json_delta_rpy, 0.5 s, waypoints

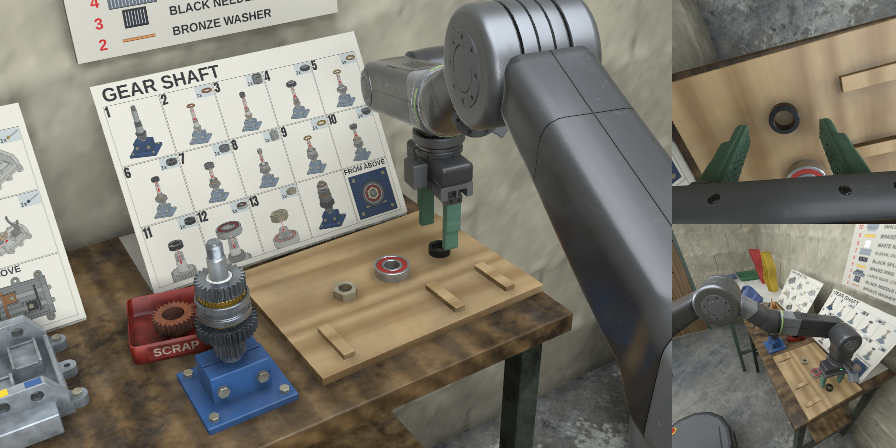R 763 -275 54, 0 0 -100, -98 19 0, 64. Camera 4 316 614, 76 -42 -50, -52 -85 -6

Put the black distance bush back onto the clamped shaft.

{"arm": {"position": {"x": -0.4, "y": -1.1, "z": -27.7}, "rotation": {"roll": -0.1, "pitch": 0.0, "yaw": 0.0}}}
